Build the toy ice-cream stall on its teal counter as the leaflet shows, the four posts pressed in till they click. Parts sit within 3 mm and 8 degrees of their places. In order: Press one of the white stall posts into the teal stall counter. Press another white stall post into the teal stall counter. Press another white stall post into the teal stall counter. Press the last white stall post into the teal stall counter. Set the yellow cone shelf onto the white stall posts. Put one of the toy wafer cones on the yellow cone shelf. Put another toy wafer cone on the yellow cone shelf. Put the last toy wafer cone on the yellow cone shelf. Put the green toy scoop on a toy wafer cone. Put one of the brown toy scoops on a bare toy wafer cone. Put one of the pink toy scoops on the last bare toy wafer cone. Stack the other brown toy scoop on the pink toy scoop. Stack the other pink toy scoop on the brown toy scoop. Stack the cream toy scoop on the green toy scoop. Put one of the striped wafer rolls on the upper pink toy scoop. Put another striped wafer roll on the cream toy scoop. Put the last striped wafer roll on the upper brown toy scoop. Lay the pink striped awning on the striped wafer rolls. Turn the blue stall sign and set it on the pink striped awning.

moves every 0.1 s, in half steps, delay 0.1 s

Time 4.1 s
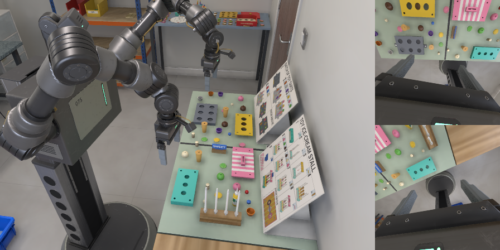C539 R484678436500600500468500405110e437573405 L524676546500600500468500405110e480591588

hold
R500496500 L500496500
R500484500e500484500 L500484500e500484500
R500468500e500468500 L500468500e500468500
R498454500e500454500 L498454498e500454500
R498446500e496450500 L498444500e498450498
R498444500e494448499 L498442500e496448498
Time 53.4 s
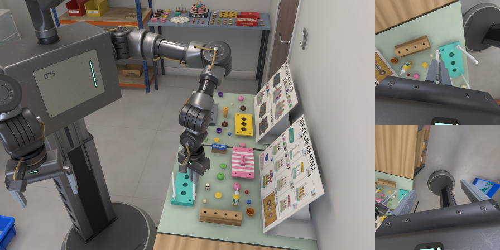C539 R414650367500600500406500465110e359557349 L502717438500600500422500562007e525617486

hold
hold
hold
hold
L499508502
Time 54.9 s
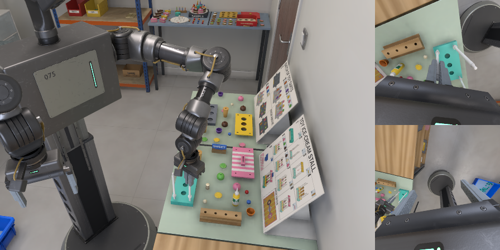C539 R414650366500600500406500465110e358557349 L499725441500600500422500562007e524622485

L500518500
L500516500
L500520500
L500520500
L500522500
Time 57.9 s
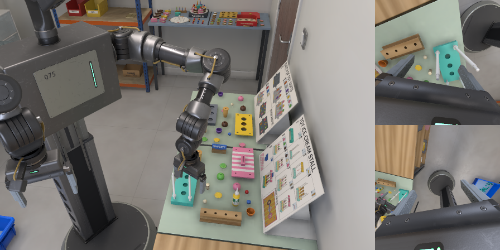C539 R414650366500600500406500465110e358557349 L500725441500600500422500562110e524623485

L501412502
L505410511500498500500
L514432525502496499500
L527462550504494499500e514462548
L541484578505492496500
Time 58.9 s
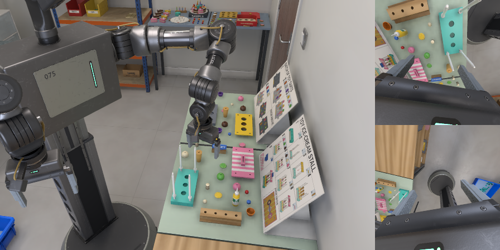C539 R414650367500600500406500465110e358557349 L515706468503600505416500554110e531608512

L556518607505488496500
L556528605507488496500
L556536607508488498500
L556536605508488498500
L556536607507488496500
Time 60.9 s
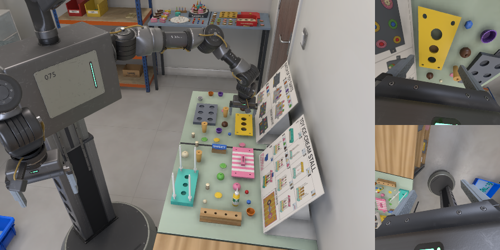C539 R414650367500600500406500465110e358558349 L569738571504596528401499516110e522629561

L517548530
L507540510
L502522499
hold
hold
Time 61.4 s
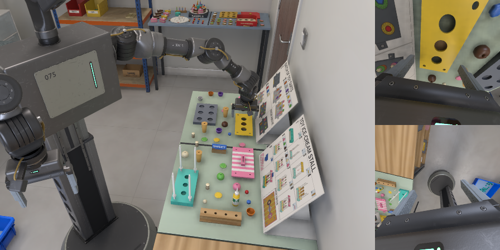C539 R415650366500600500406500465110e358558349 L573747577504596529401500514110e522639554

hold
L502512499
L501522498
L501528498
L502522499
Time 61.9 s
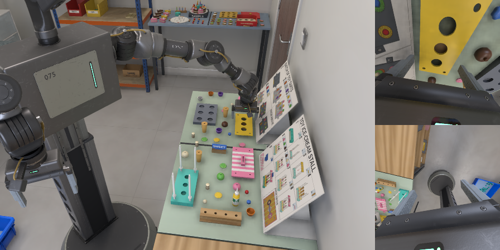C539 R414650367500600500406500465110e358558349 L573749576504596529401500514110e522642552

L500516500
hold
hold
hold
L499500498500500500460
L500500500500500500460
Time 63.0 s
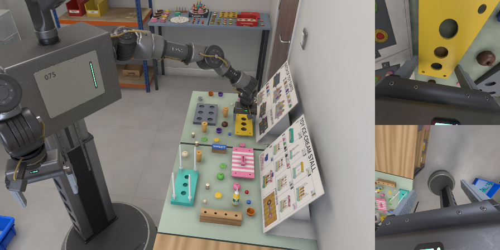C539 R414650367500600500406500465110e358558349 L573752576504596529401500514091e522645550

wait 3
L500496500
L499478498
L498456494
L498446478
L497446453
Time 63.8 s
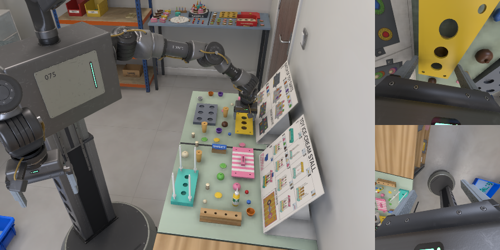C539 R415650366500600500406500465110e358558349 L573748576504596529401500514091e522641552

L494454423
L490460401
L486464389
L482462389
L478462390e518474463
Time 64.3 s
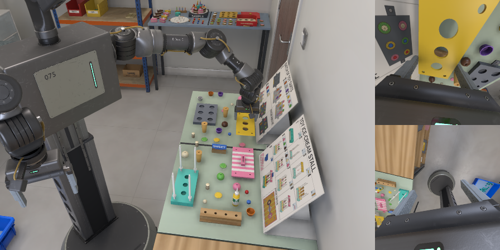C539 R414650366500600500406500466110e358558349 L571737557505596529401501514091e524631553

L472460389
L467460393
L461460395501500502500
L457460396
L452460399
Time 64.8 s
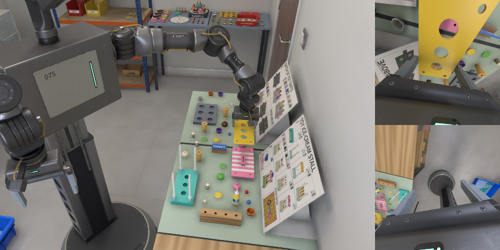C539 R414650366500600500406500465110e359557349 L564727531505596529401501514091e528625546

L446458401e513470450
L439458405e513460444
L434458409e512456440
L431460412e511456436
L426460417e506456436
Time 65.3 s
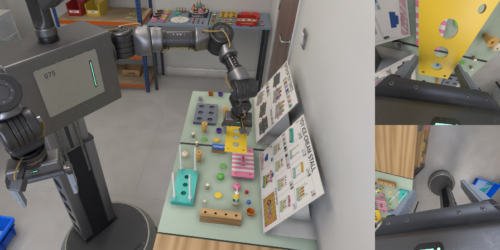C539 R414650367500600500406500465110e359557349 L552718509505596529401500514091e531618533

L420458419e503454432
L416460427e499456434
L410460428e495454426
L408468433e492458421
L402476435e491470419
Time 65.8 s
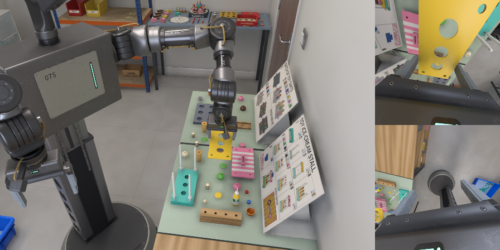C539 R414650367500600500406500466110e358558349 L531708488505595529401500514091e531607517

L397488438e489488418
L396498443e482490411
L398504449e478492409
L407504458e475494416
L426514469
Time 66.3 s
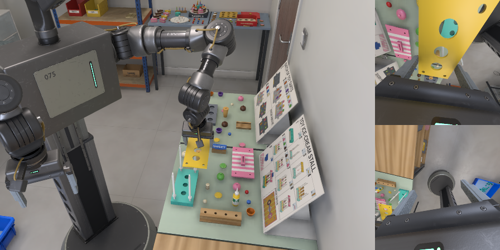C539 R414650366500600500406500465110e358557349 L506705474505595530401500514091e527602495

L455522482
L479520494
L496508499498502501500
hold
hold
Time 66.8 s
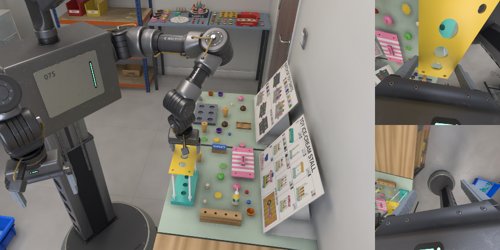C539 R414650366500600500406500465110e358557349 L496708470504596529401500514091e524605486

hold
L498508499
L499516498502500499500
L500520500
L502516499
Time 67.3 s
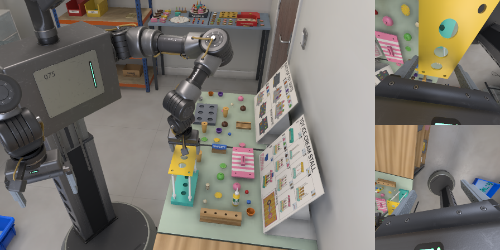C539 R414650366500600500406500465110e358557349 L495709469504596529401500515091e524606485

L500514500
L500514500
L498514501
L500514500
L500512500
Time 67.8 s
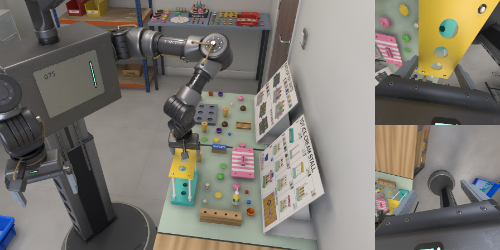C539 R414650366500600500406500466110e358557349 L496713469504595530401500515091e524609484

L500512500
L500508500
hold
hold
hold
L500522500
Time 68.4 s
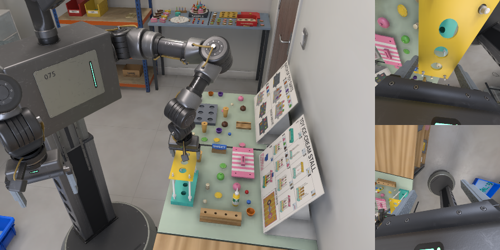C539 R414650366500600500406500465110e358557349 L496716469504595530401500515091e524611484

L500544500
L498566501
L500574500e492556486
L500578500e491566492
L500576500e493576504
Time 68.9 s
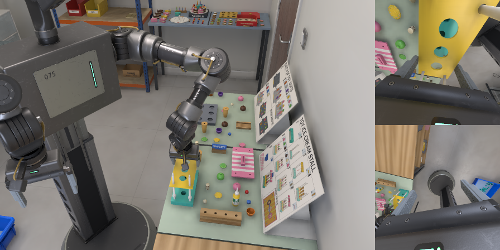C539 R414650366500600500406500465110e358557349 L496729469504595530401500515091e523621482

L499568502
L501558502
L500540500
L500526500
L499512498
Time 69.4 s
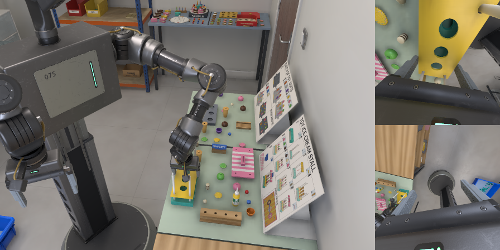C539 R414650366500600500406500465110e358557349 L496743470504595530401500515091e521635482

hold
hold
hold
L498500501500500500513
hold
hold
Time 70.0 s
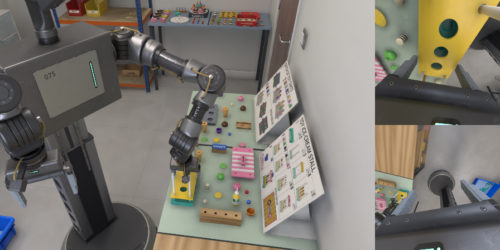C539 R414650366500600500406500465110e358557349 L496744469505595530401500515102e521636482

hold
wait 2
L500488500
L500468500
L502438501
L505410503
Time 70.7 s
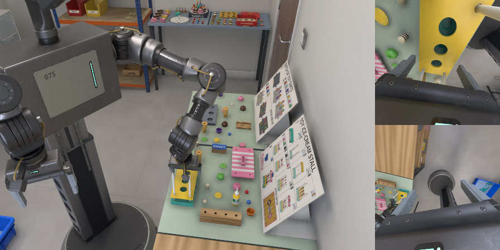C539 R414650366500600500406500465110e358557349 L496740469505595530401500515104e521634482

L508390506498500501500e518414520
Re501496498 L512384507e518404526
L518392513
L526408517499502502500
L545428526496504501500
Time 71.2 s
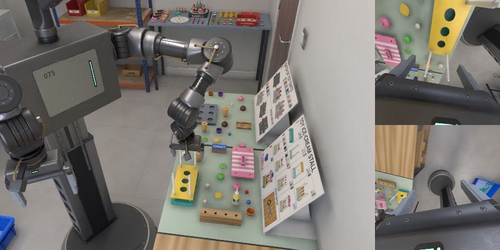C539 R414650366500600500406500465110e359557349 L499714471505596528401501515104e526615488

L568452541494506502500
L586472552494506502500
L593490556492506502500
L593510554492506502500e508498600
L590534553492506500500e505514588
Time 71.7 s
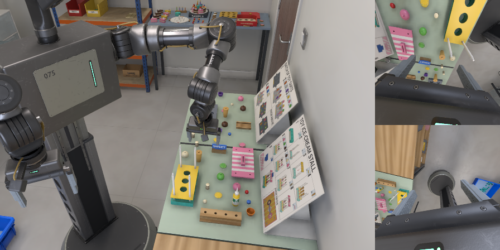C539 R414650367500600500406500465110e359557349 L517706482504597522402500520104e530605510

L587550550492508500500e502528579
L587558550492508500500e501542575
L585562550492506500500e498554571
Re502500499 L586560552492506500500e495560568
L587562554492506500500
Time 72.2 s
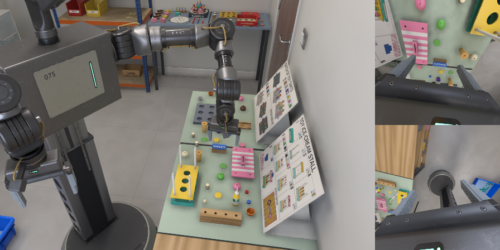C539 R414650366500600500406500466110e358557349 L538718494504599516403499525104e531612530

L585558550490506501500
L573552543492506500500
L555538530494504500500e496532514
L534524517e496524507
L515512508e497514505
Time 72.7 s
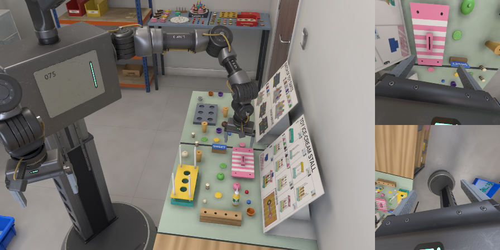C539 R414650366500600500406500465110e358558349 L556730504503600510405500530104e529622538

Le499508504
L499500498
hold
hold
hold
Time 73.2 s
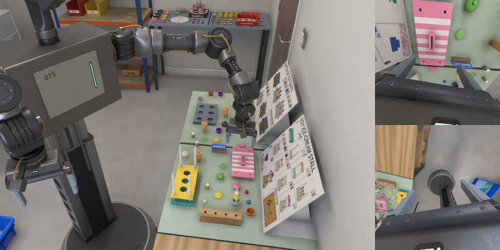C539 R414650366500600500406500465110e358558349 L557731505503600509405500530104e529625539

B500500504
B500500515
B500500532
R503500503 L500500506 B500500549
B500500561
R505498505 B500500569
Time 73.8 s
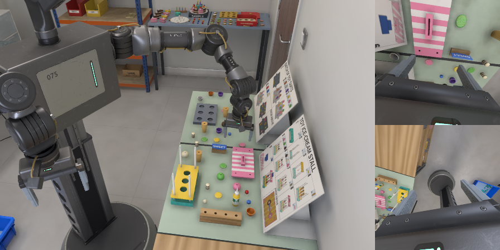C539 R421650368500600500408500460110e369558348 L555731515503599510403500524104e524625551

L501502504 B500500571
B500500570
B500500563
B500500553
L500498496 B500500538
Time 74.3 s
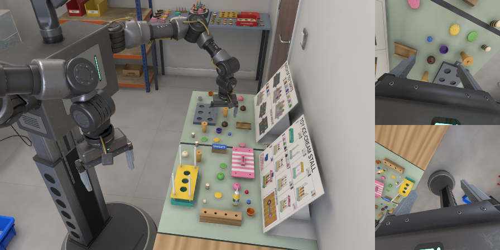C539 R451650384500600500422500437110e403558349 L541732561500600510400500497104e503625585

R498500498 B500500522
L501498494
R497500494 L501498494
hold
R498500498
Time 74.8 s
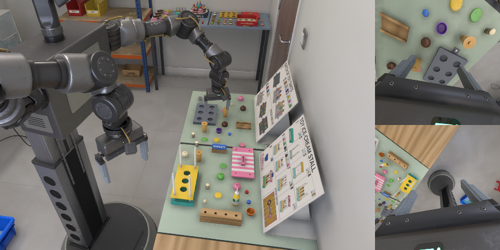C539 R458650389500600500427500431110e413558351 L535731573499600510401500490104e495625593

hold
hold
L510500515498502500500
L523500529496504500500
L538500551492506499500
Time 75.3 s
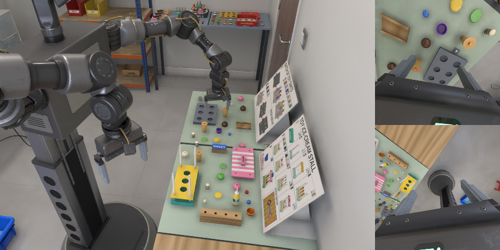C539 R458650389500600500427500432110e413558351 L535731573499600509400500491104e496625593

L549502564490508499500
L552504571490508499500
L549508564490508499500
L535514546
L521520527496504500500
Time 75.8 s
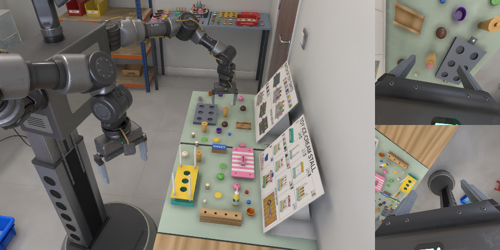C539 R458650389500600500427500432110e413558351 L546732587500600502400500497104e496627593

L509516509
hold
hold
hold
hold
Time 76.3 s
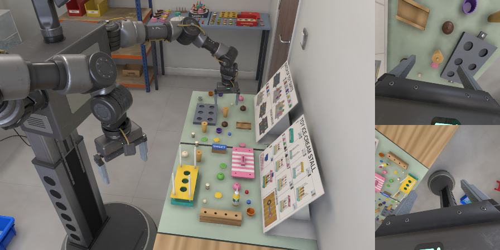C539 R458650389500600500427500432110e413558351 L549735591500600500400500498104e497631590

L500520498500498500460
L500538496500498500460
L498552498500500500460
L500546500500500500460
L500530500500500500467
